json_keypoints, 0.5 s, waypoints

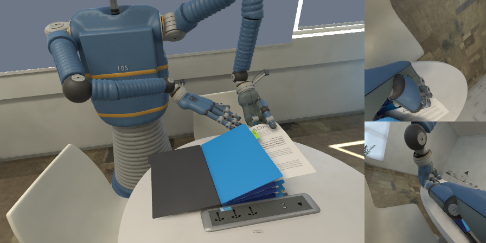R 326 424 770, 4 30 -95, 64 72 25, 46, tips 92 165 119, 47 229 154, 8 245 163, -30 231 155. L 533 645 857, 100 1 -5, 5 -20 98, 0, tips 26 -62 199, 42 -80 200, 11 -83 201, -19 -68 90. Camera 1268 176 1388, -85 9 -51, 14 99 -7
{"right": {"points": [321.7, 387.3, 884.7, 304.8, 399.8, 762.0, 347.3, 447.5, 778.8], "thumb": [91.9, 165.1, 118.8], "index": [46.9, 229.1, 154.2], "middle": [7.8, 245.1, 162.7], "ring": [-30.5, 231.1, 154.9]}, "left": {"points": [412.8, 644.0, 863.0, 533.2, 642.8, 866.7, 532.2, 646.8, 847.1], "thumb": [26.1, -62.2, 198.8], "index": [42.1, -80.5, 200.2], "middle": [11.2, -82.7, 200.7], "ring": [-18.5, -68.5, 89.9]}}

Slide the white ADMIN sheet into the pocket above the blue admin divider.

{"right": {"points": [322.1, 387.2, 884.8, 305.1, 400.0, 762.2, 347.7, 447.5, 779.0], "thumb": [91.8, 165.2, 118.7], "index": [46.8, 229.1, 154.2], "ring": [-31.8, 229.8, 157.4]}, "left": {"points": [409.3, 628.6, 861.1, 529.7, 628.6, 862.8, 528.3, 632.7, 843.3], "thumb": [27.6, -74.0, 195.2], "index": [40.6, -75.9, 197.7], "middle": [10.5, -75.9, 197.2], "ring": [-18.5, -68.3, 90.4]}}
